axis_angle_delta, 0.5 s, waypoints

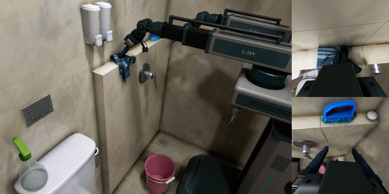R 606 -286 1108, 63 -13 -77, -21 -98 0, 80. L 770 159 1099, 59 -1 -81, -1 -100 0, 4. Camera 154 1061 1565, 36 -74 -56, -88 -48 7

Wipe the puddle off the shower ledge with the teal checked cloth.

right position: 0.0 0.0 0.0; rotation: 0.16 0.96 0.24 0.1
left position: 0.0 -4.0 0.0; rotation: -0.92 0.10 -0.38 0.2; gripper: 0.1
